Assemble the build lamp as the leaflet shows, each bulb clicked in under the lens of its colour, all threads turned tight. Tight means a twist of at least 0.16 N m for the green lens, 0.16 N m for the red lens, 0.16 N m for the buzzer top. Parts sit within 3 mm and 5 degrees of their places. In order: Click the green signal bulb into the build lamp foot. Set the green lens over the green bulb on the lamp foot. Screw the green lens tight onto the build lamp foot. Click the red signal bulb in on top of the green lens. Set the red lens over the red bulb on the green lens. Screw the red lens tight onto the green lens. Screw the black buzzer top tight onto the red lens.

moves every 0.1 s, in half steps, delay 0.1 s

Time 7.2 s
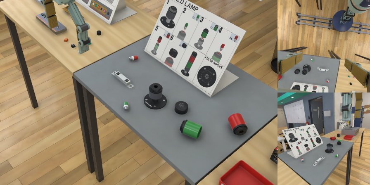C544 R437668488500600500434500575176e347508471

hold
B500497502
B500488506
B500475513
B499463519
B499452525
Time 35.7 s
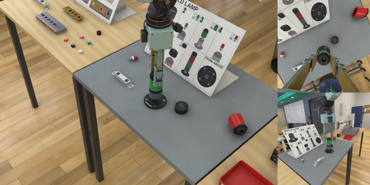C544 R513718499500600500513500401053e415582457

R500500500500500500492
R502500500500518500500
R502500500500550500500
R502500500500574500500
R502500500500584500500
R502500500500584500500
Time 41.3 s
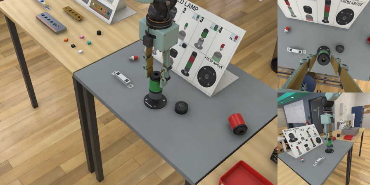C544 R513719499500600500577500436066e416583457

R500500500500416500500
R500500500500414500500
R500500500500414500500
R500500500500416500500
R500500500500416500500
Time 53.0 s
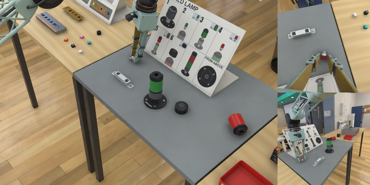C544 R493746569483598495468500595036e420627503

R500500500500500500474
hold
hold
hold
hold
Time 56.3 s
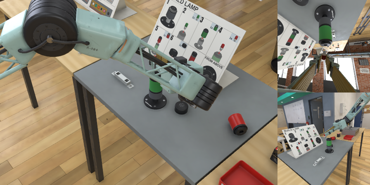C544 R513703504461529587408488462018e447614421

R509510463527482497500
R501508482516490499500
hold
hold
hold
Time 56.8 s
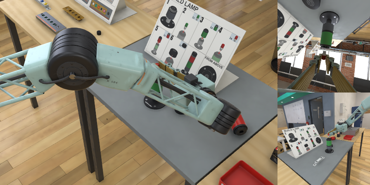C544 R516705495449514585415501448018e457634417

hold
R500502500
R500508500500500502500
R500512502
R500514502502500502500
R500512500
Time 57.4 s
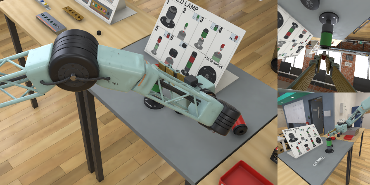C544 R515707495448514585415500448018e457636418

R502512500
R500510500
R500510500
R500512500
R500512500
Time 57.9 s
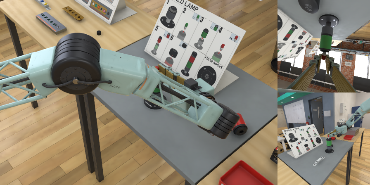C544 R516710495448513585415500448018e458638418

R500512500
R500512500
R500516500
hold
hold
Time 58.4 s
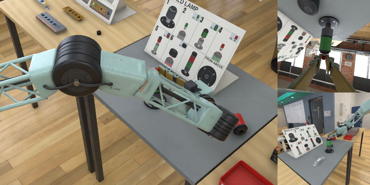C544 R515711495448512585415500448018e459640418

R500510500
R500506500
R500500500
R500496500
hold
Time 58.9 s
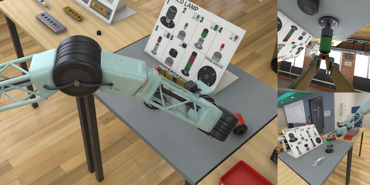C544 R515711496448513585415500448018e458639418

hold
R500500500
hold
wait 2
R500500500500500500518
hold
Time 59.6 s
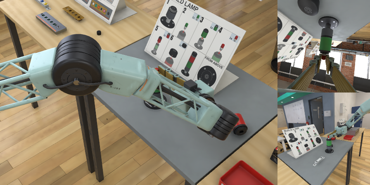C544 R515711496448514585415500448018e458638418

hold
hold
hold
hold
R503488494500500500537
R510474488498502500500
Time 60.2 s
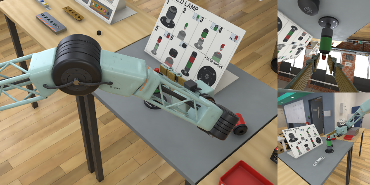C544 R515711496448514585415500448036e458638418

R531466473495506495500
R556468461492510490500
R582484450484516485500
R599498445479522480500
R610510441478526478500
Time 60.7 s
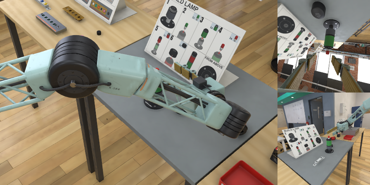C544 R529705487456525586411502454073e458636410

R613516437476526475500
R615520439476526475500
R613522439474526477500
R615532439474528477500
R612536441474526477500
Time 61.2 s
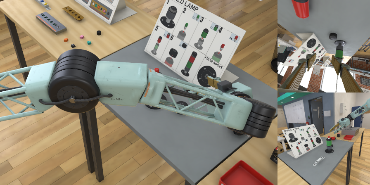C544 R555708473477547585406511468073e459641404

R608542444474526477500
R599552447473524479500
R581552458477520482500
R565552469479518484500
R542538483486514487500
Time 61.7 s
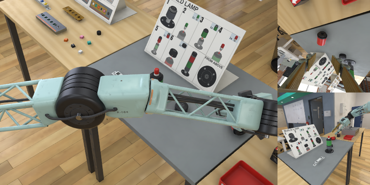C544 R581721458501568573404522481073e463653401

R522522492492508490500
R511514494495506495500
hold
hold
R504512503496502497500
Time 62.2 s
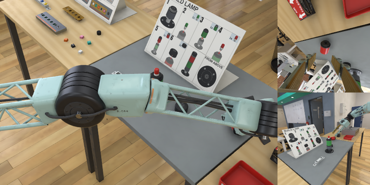C544 R585725456508571570404525485073e462649402

R505526505
R510548510496502499500
R514562511498504500500
R516564513
R512552512500502498500
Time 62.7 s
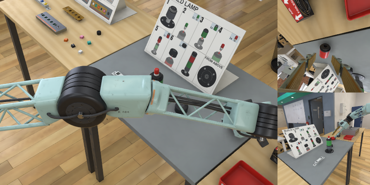C544 R587734458509573568404525486073e463654403

R510536510
R505520507
R504508501
hold
hold
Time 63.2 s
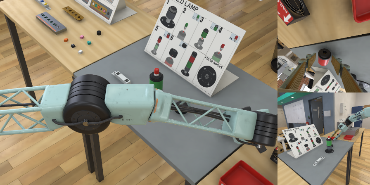C544 R589742460510572568404526486073e464661405

hold
R500500500500500500471
hold
hold
hold
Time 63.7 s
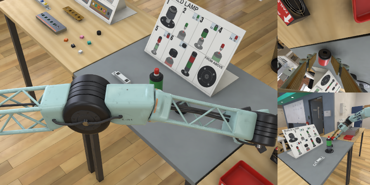C544 R589742460510572568404526486056e464660405

hold
hold
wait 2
R498486502498500500500
R495470503494500499500
R486444508482500501500
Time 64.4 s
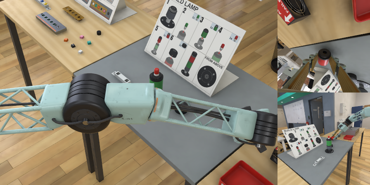C544 R589740460510573568405526486053e464657405

R477426512471500501500
R462414520459500503500
R453412524453500502500
R443420534449500503500
R436422537447500503500
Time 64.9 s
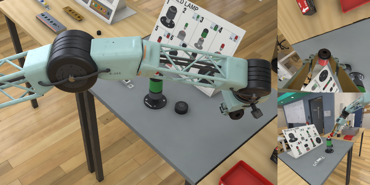C544 R581722464511588547405522480053e457634415

R429430542447500503500
R425438545449502503500
R420446549449502503500
R418452548449502503500
R416456550447504501500
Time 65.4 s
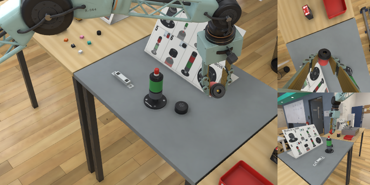C544 R562706475512599508404513475053e440607438

R414460552447506501500
R411466553449506499500
R411474553449506499500
R409478553449506499500
R409482555449506499500
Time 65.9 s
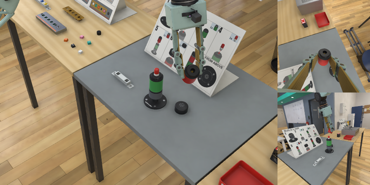C544 R537697489514592464403505475053e422595467

R409486555449508499500
R411494555452508497500
R420500549454508496500
R431504543460508497500
R452510530472506499500
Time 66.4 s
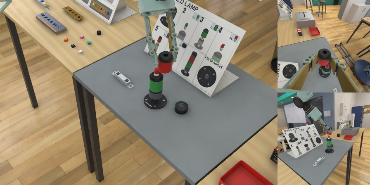C544 R516695501516572432402502478053e412601490

R471510517482506501500
R487504506492504501500
hold
hold
hold
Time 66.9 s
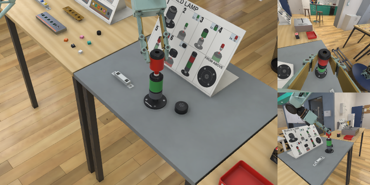C544 R512697504515566426402500481053e412606495

R500508500
R500516500
R500526498
R500530498500500502500
R500532500
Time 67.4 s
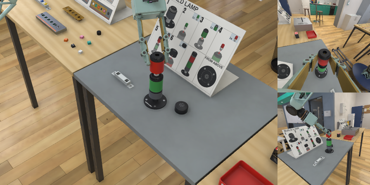C544 R512700503515566426402500481053e413607495

R500530500
R500524500
R500516500
R500510502
R500506500
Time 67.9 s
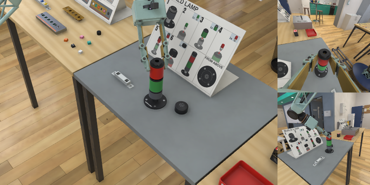C544 R512706503514566426402500481053e414610497

hold
hold
R500500500
hold
hold
R500500500500500500500
R500500500500500500513
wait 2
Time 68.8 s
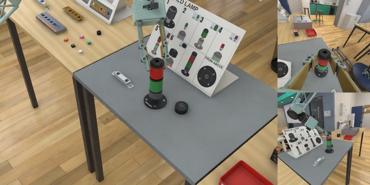C544 R512706503514566426402500481055e414610496

hold
hold
hold
R500502500502496500500
R500502500506488501500
R500500498513478504500
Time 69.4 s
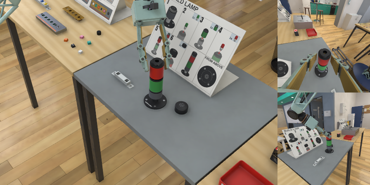C544 R512707503516567427403499477066e413607496

R501498496521464506500
R503496494527454509500
R499490496530448512500
R500490498532446516500
R501490496531446520500
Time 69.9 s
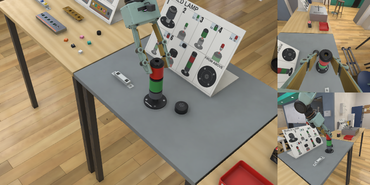C544 R513707502532579448416499446066e404588485

R503492496528446523500
R501494496526448525500
R503492496524450525500
R503492494520452524500
R503494494516454525500
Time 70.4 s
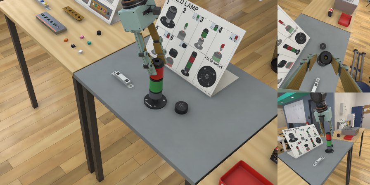C544 R513705501531593482453498412066e397570463

R503494496513454527500
R503494496513454529500
R501494494511452530500
R501496494506450532500
R501496494505454529500
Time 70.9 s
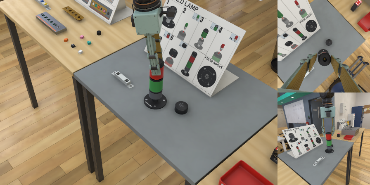C544 R513703500512599498494498400066e405572455

R503498496504462525500
R500498498501476516500
hold
hold
hold
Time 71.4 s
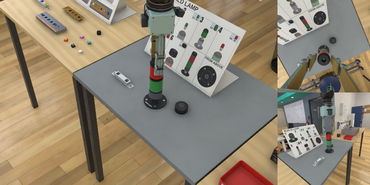C544 R513703499500600500513500401066e411578455

hold
hold
R500500500500500500482
hold
hold
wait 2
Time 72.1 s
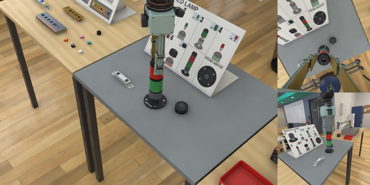C544 R513703499500600500513500401053e411578455

hold
R500500500500512500494
R500500500500542500500
R500500500500570500500
R500500500500582500500
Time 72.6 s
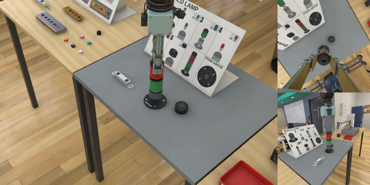C544 R513703499500600500486500401052e411578455

R500500500500584500500
R500500500500582500500
R500500500500582500500
R500500500500582500500
R500500500500584500500
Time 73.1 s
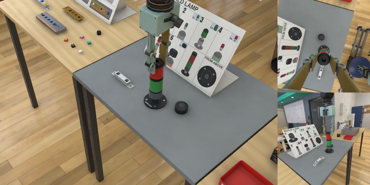C544 R513703499500600500422500437052e412578455

R500500500500584500500
R500500500500584500500
R500500500500582500500
R500500500500582500500
R500500500500582500500
